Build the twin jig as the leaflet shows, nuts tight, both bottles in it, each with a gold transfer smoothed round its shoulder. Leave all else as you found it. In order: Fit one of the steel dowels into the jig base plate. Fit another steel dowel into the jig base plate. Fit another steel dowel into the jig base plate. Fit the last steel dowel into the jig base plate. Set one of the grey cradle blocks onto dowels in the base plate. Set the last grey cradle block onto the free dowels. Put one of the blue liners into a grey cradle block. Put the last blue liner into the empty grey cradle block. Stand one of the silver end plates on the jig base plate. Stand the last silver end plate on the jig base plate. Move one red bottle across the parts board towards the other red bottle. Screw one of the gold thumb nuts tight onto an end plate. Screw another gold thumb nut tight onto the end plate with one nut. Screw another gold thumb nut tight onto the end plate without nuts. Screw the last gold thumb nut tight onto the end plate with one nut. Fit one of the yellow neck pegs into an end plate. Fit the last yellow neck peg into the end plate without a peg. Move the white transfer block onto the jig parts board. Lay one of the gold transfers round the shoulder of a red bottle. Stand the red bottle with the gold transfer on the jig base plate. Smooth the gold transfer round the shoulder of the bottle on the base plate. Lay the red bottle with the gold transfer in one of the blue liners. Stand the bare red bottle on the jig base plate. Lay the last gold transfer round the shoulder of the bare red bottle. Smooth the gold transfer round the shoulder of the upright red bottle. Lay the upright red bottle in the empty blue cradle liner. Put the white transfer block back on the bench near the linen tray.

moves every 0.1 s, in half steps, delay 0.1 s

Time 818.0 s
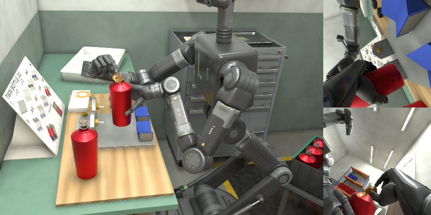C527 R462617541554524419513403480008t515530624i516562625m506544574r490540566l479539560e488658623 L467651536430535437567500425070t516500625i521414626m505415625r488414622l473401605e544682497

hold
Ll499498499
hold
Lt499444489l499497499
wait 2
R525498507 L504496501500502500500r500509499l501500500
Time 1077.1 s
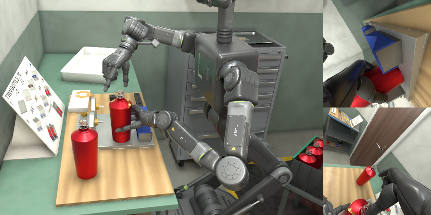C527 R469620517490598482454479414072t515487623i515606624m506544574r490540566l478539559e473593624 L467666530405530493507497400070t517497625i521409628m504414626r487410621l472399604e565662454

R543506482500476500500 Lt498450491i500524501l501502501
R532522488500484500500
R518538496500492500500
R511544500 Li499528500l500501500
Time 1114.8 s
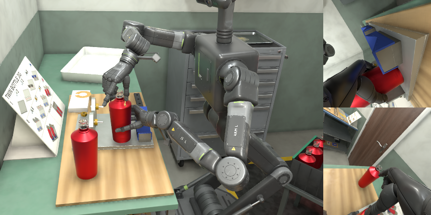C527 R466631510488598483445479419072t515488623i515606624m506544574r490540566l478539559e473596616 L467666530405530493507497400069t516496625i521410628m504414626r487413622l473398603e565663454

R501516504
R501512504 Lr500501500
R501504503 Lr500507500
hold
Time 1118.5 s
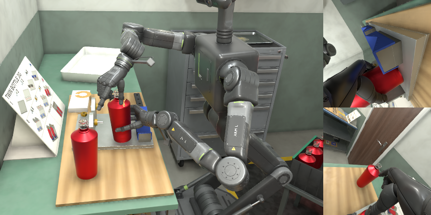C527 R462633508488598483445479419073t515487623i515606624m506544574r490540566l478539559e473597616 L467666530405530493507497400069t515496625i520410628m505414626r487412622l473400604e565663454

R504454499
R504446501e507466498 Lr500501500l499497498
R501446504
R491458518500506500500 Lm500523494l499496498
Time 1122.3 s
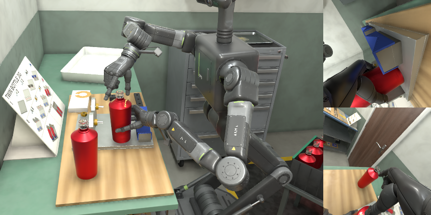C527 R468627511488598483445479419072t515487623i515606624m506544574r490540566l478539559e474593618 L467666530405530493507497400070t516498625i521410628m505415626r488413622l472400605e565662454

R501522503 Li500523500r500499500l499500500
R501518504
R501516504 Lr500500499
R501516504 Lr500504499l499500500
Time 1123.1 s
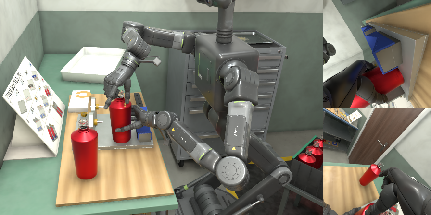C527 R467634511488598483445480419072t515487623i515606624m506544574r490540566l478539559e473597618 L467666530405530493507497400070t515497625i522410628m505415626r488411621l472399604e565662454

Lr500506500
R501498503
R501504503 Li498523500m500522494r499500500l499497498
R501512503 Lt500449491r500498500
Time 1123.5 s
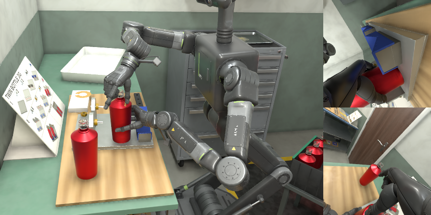C527 R467635511488598483445480419072t515487623i515606624m506544574r490540566l478539559e473597618 L467667530405530493507497400070t513497625i522410628m505414626r487412622l473397603e565662454

R501514503 Lr501500500l499498499
R501510503 Lr501506500l499501501
R502508505
R502506507 Lt502450491r500503500
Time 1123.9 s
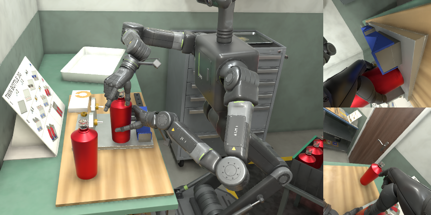C527 R467636511488598484445480419072t517488623i515606624m506544574r490540566l478539559e473598618 L467667530405530493507497400070t514496625i522410628m504414626r488412622l472394601e565663454

R501504509 Lr500499500
R502504511t497499500
R503504514 Lt501450491r500502500
R503504514t496497499 Lr500505500
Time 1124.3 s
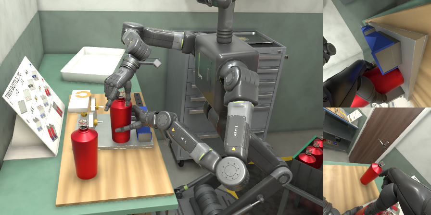C527 R468636512488598484445480419068t518492624i515606624m506544574r490540566l478539559e473598619 L467667530405530492507497400069t515496625i522410628m504414626r488411622l472395602e565663454

R502504513t495495498
R501504515t494493497 Li498524500r500501500l500502501
R501504515t493491496
R501504515
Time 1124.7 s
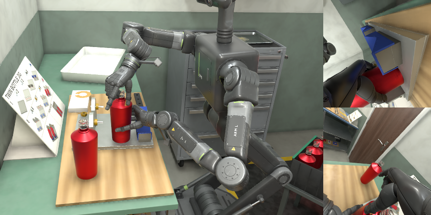C527 R468636514488598483445480419066t518494624i515606624m506544574r490540566l478539559e473598620 L467667530405530492507496400069t514496625i522409628m504413626r488411622l472395602e565663455

R501504515t492489495 Lt503450491m500523494r500505500
R500506517
R499506519t494489496
R499506519t495488496
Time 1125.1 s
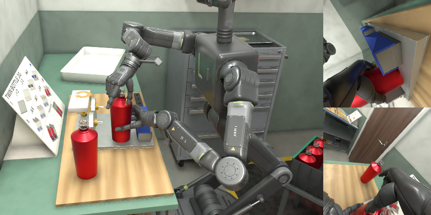C527 R469636516488598483445479419064t520496624i515606624m506544574r490540566l478539559e473598622 L467667530405529492507495400069t512496625i522410628m504413626r488411622l472395601e565663455

R499506519t493487496 Lt506450491
R499506519t487487495
R499506521t488486495
R497508520t489485495 Lt508450491l498503502
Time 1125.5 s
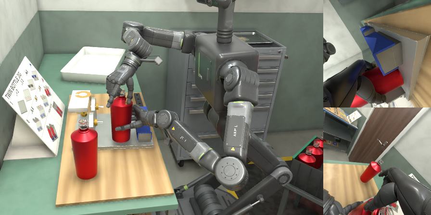C527 R469635517488598483445479419060t522500625i515606624m506544574r490540566l478539559e472598624 L467667531405529491508495400069t512496625i522410628m504413626r488411622l472394601e565664455

R494508521t490484494
R494508521
Rt488481494
R497506514 Lt510450491r500506500l499504503
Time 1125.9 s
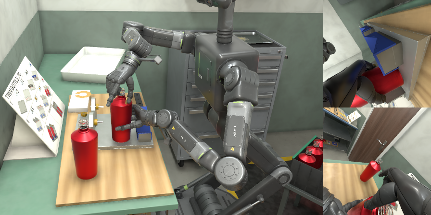C527 R468636520489598483444480420068t520492623i515606624m506544574r490540566l478539559e472598626 L467666530405530491508494401069t516496625i521409628m504413626r488412622l471396602e564663455

R499494508 Lt506450491r500501500l501503502
R503480503t499499499e502482505 Li498525501r500497500
Rt499503502 Lt502450491l501503501
R503492503t500505504 Li499527500r500501500
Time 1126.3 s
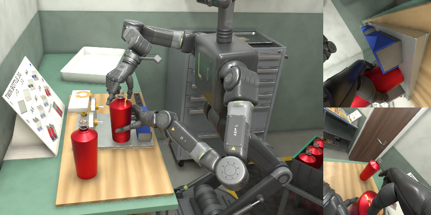C527 R468634520488598483445479419077t513483620i515606624m506544574r490540566l478539559e473596627 L467666530405530492507497400071t519496625i520406628m503414626r487411622l472399604e565662454

Rt500504503 Lt501450491i499531500r500507500l500499500
Rt500502501 Lt501451491i499529500m501521494l500504502
Rt503501500 Lt501450491i499526500m501522494r500498500l501509504
R504492501 Lt500450491l500499499
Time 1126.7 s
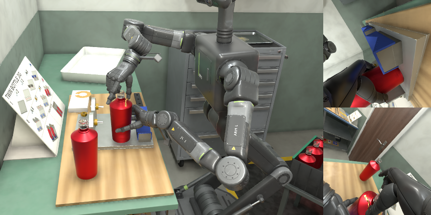C527 R468634520488598483445480419072t513488623i515606624m506544574r490540566l478539559e473596627 L467666530405530493507497400069t518496625i520409628m503414626r487413622l472403606e565662454

R506482502 Ll500504502
R505466504 Li500525500r500503500
R505452504 Lt500450491r500506500
R501444504500502500500 Lm502522494r500503500l501500500
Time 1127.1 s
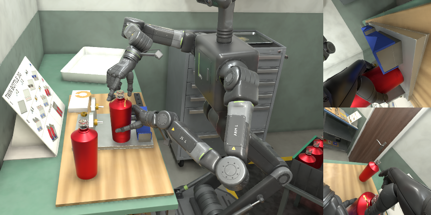C527 R469628521488598483445479419072t515488623i515606624m506544574r490540566l478539559e473593627 L467666530405530493507497400069t518496625i520410628m503414626r487413622l471402606e565662454

R494444504500504500500 Lr500497500l502501500
R478458507500510500500
R459480513500518500500 Lt498450490r500499500l501500500
R448494515500522500500 Lr500506500l499497499
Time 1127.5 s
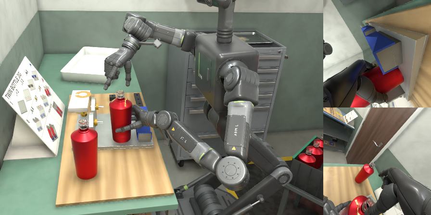C527 R464620522487598484439480423072t515488623i515606624m506544574r490540566l478539559e474589626 L467666530405530493507497400069t517496625i520410628m504414626r487411622l473401605e565662454

R443498517500522500500e501494503
R448498515500522500500e502492501 Lt498450491r500500499l500502501
R454496515499520502500 Lr500496500
R469496510499514502500
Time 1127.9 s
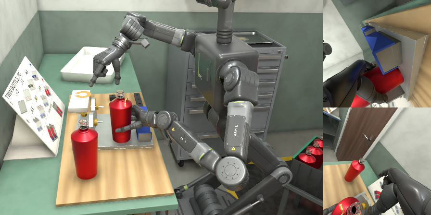C527 R453620525485598487428480434072t515488623i515606624m506544574r490540566l478539559e475588627 L467667530405530493507497400069t516496625i520410628m504414626r487412622l472399604e565663454

R485498505 Li500523501r500502500l500501500
Lr501507500
Li499525500r501507500l499499500
R503498503 Li499528500r500500499l499507504
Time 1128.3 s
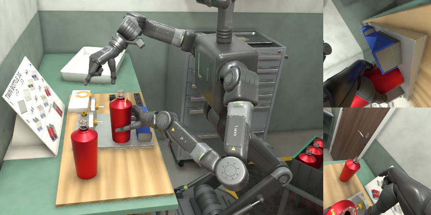C527 R450620525484598487426479436072t515488623i515606624m506544574r490540566l478539559e475588626 L467667530405530493507497400070t515496625i521408628m504414626r488413622l472399604e565663454

Lr500498500l499507504
Li499524500r500497500l500501501
Lr500500501l501502501
Lr500507500
hold
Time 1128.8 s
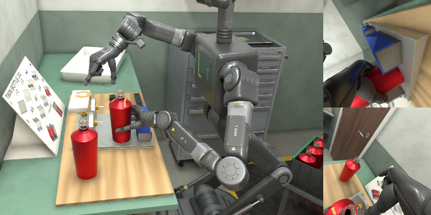C527 R450620525484598487426479436072t515488623i515606624m506544574r490540566l478539559e474588627 L467666530405530493507497400069t517497625i521410628m504414626r488411622l471399604e565663454

Lr500500499
Lr500496500l501503501
hold
Lt498449491i499523501r500501500
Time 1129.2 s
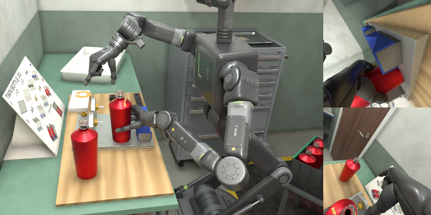C527 R450620525484598487426479436072t515488623i515606624m506544574r490540566l478539559e474588627 L467666530405530493507497400069t517497625i521410628m504414626r487410622l472400605e565663454

Lt497449491r500507500l501504502
hold
Li499528500r500497500
hold
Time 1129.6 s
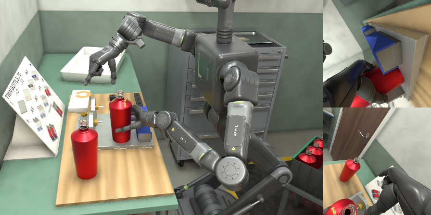C527 R450620525484598487426479436072t515488623i515606624m506544574r490540566l478539559e474588627 L467666530405530493507497400071t517497625i521408628m504415626r487413622l472401605e565663454

hold
Li499524500m501521494r500506500l501502501
hold
Lr500503500
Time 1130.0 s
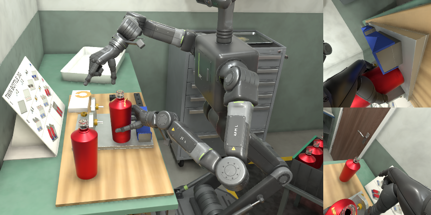C527 R450620525484598487426479436072t515488623i515606624m506544574r490540566l478539559e474588627 L467666530405530493507497400070t516497625i521410628m504415626r487414622l472400605e565663454

Lr500496500
hold
Lt497449491r500500499
Lr500507500
hold
Li500523500r500498500
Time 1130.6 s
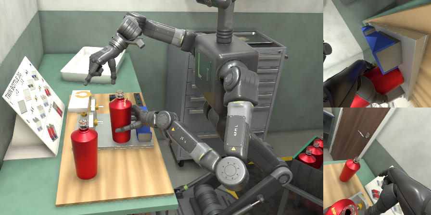C527 R450620525484598487426479436072t515488623i515606624m506544574r490540566l478539559e474588627 L467666530405530493507497400070t516497625i521410628m505414626r487413622l472400605e565663454

hold
hold
Lr500502500
Lr500505500
Lr500503500
Lr500498500
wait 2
Lr500503500
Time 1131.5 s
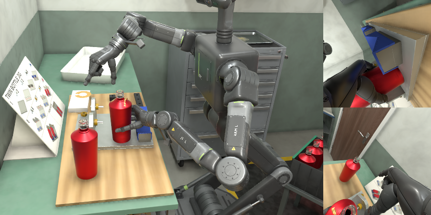C527 R450620525484598487426479436072t515488623i515606624m506544574r490540566l478539559e474588627 L467666530405530493507497400069t516497625i522411628m505414626r487412622l472400604e565663454

Lr500505500
R509498503 Lr500502500
R528498504 Lr500497500
R545496504
R554496503 Li499522501r500499500
R550502503 Lr501507500
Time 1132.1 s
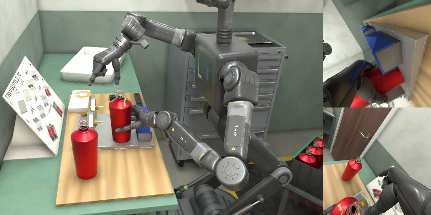C527 R457620525484598487426479436072t515488623i515606624m506544574r490540566l478539559e475587627 L467666530405530493507497400069t516497625i522410628m505414626r487410622l472400604e565663454

R535516502
R521526501e499504497 Li499527500r500499500
R508532501 Li499528500r500496500
R502530501
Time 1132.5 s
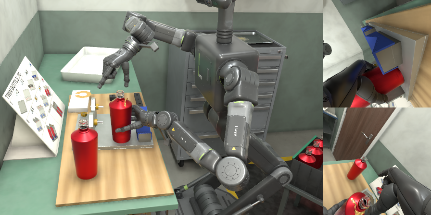C527 R463624525484598487426479436072t515488623i515606624m506544574r490540566l478539559e475588626 L467666530405530493507497400070t516497625i522409628m505415626r488412622l473400604e565663454

R500526500 Li499523501r500503500
R499520502 Lr500508500
R499518502 Li499526500
R501518503 Li498529500m500521495r500497500
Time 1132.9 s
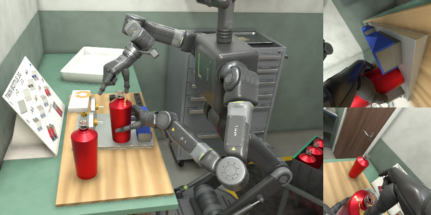C527 R463630525484598487426479436072t515488623i515606624m506544574r490540566l478539559e474591626 L467666530405530493507497400071t516498625i522407628m505415626r488414622l473400604e565663454

R501516503
R501512503 Li499524500l500503502
Lr500505500
Li499523500r500508500
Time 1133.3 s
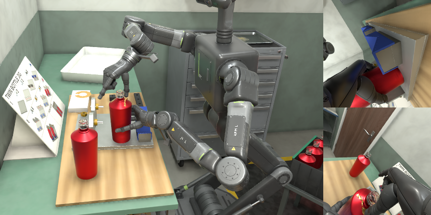C527 R462633525484598487426479436072t515488623i515606624m506544574r490540566l478539559e473593626 L467667530405530493507497400070t516497625i521410628m504414626r488411622l472400605e565663454

Lr500503500l500501500
Lm501522494r500496500
Ll499499500
R501500503 Lr500502500l499508504
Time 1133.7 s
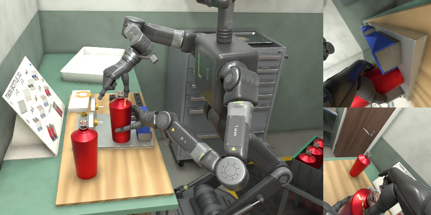C527 R462633525484598487426479436072t515488623i515606624m506544574r490540566l478539559e473593626 L467667530405530493507497400069t514497625i521410628m504414626r487411622l473401605e565663454

R501506503 Lr500507500l499506503
R501510503 Lt499449491r500507500l500502501
R501510503 Lm501521494r500497500l501503501
R501506503
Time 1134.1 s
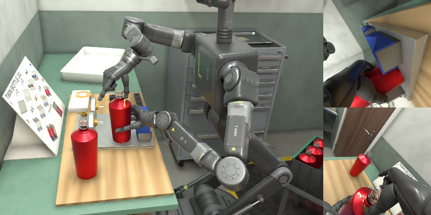C527 R462635525484598487426479436072t515488622i515606624m506544574r490540566l478539559e473594626 L467666530405530493507497400069t516497625i521411628m504415626r487414622l471401605e565663454

Rt500500501
Lr500507499l501504502
hold
Lr500499500
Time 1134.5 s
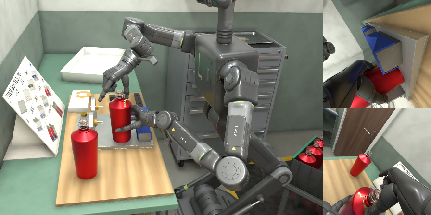C527 R463635525484598487426480436074t515486622i515606624m506544574r490540566l478539559e473594626 L467666530405530493507497400070t516497625i521411628m505415626r487414621l472401605e565663454

R501504503t499503500 Lr500496500l501503501
R501508503
Rt500504501 Lr500502500
Lr500507500l500504502
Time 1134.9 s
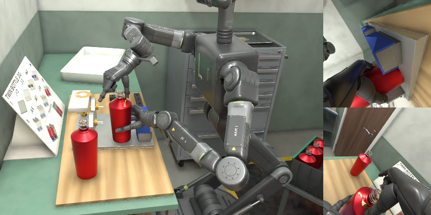C527 R463635525485598487426480436074t515486622i515606624m506544574r490540566l478539559e473595626 L467666530405530492507497400070t517497625i521411628m505415626r487411621l472401605e565663454

R499506502t500505502 Lr500505500
Rt500507502 Lr500497500
Rt501508502
R499508502t501509502
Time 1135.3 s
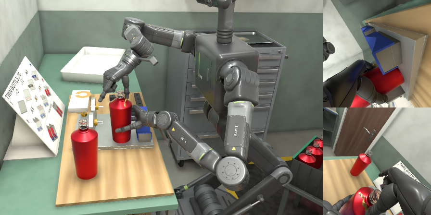C527 R463635525485598488426481435073t514487622i515606624m506544574r490540566l478539559e473595626 L467666530405529492507497400070t516497625i521411628m505415626r487411622l472401605e565663454

Rt502507502 Lt496449491i500522501r500505500l500503501
R497510501t502505501 Lr501507500
Rt502503500 Li500523500r500502500
Li499526500r500496500l500504502
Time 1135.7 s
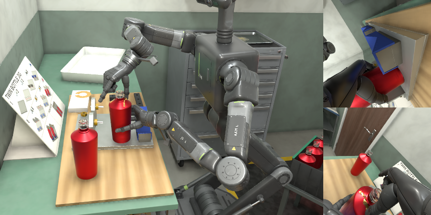C527 R463636525485598488426481435071t514489623i515606624m506544574r490540566l478539559e473595626 L467666530405530493507497400071t516498625i521410628m505415626r488414622l472401605e565663454

hold
Rt502503501 Li499521501r500498500
Li500522500r500508500l500502501
Rt503503501
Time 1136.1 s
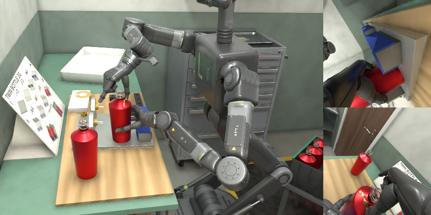C527 R463636525485598488426481435072t514488622i515606624m506544574r490540566l478539559e473595626 L467666530405530493507497400071t516498625i521408628m505415626r487412622l472401605e565663454

Li499526500m500520495r500499500l500502501
Li499522500r500496500
hold
Lr500502500
Lr501507500
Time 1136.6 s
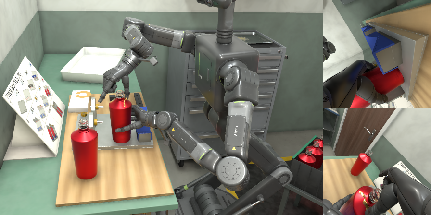C527 R463636525485598488426481435072t515488622i515606624m506544574r490540566l478539559e473595626 L467666530405530493507497400070t516497625i521411628m504415626r487411622l472401605e565663454

Rt503504501
Lm501521494r500497500
hold
hold
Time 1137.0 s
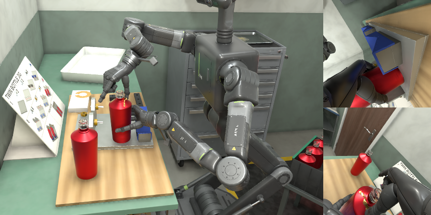C527 R463636525485598488426481435072t515488622i515606624m506544574r490540566l478539559e473595626 L467666530405530493507497400070t516497625i521411628m504415626r488411622l472401605e565663454

Lr500506500
hold
Lr500502500
Lr500496500
Rt503504501
